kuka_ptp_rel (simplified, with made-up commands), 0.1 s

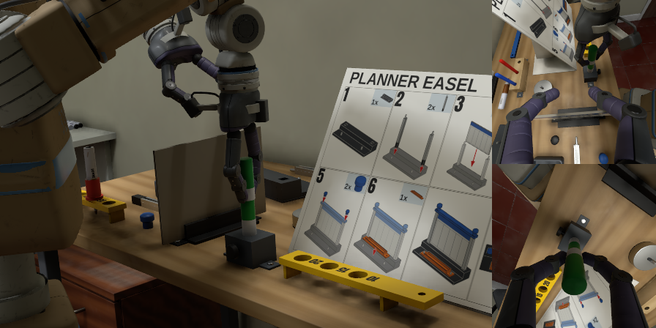R joints 120 1 -105 98 -72 24 139, 358 -60 110, 0 0 -100, 67 74 0, 15, tips 0 -16 145, 0 16 145. L joints 134 47 -113 135 -33 4 -156, 359 85 222, 27 -66 -70, -95 -32 -6, 40, tips 0 28 146, 0 -28 146. Torso joints 374. Base. Camera -19 -1131 416, 32 92 -23, 93 -35 -7

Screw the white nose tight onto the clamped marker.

R: PTP_REL {A1 -0.10, A2 0.18, A3 0.19, A4 0.27, A5 -0.02, A6 -0.34, A7 3.42}
R: GRIP(0.6)
L: GRIP(40.2)
